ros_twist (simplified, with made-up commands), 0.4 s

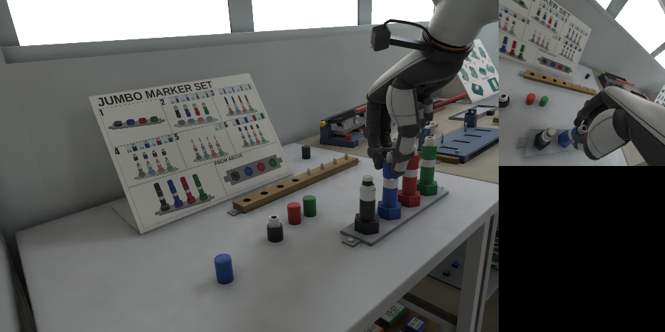R 470 110 964, 0 0 -100, 96 -29 0, 17, tips 21 47 176, 34 85 178, 8 86 178, -14 60 80, -31 59 72. Base. Camera 60 553 1167, 87 -37 -32, -42 -90 -10

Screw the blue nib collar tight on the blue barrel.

twist: {linear: {x: 0.005, y: 0.001, z: 0.000}, angular: {x: -0.01, y: -0.01, z: -1.63}}
gripper: {position: 0.003}
thumb: {thumb_x: 0.000, thumb_y: 0.000, thumb_z: 0.000}
index: {index_x: 0.000, index_y: 0.000, index_z: 0.000}
middle: {middle_x: 0.000, middle_y: 0.000, middle_z: 0.000}
ring: {ring_x: 0.000, ring_y: 0.000, ring_z: 0.000}
little: {little_x: 0.000, little_y: 0.000, little_z: 0.000}
cmd_vel: {linear: {x: 0.000, y: 0.000}, angular: {z: 0.000}}
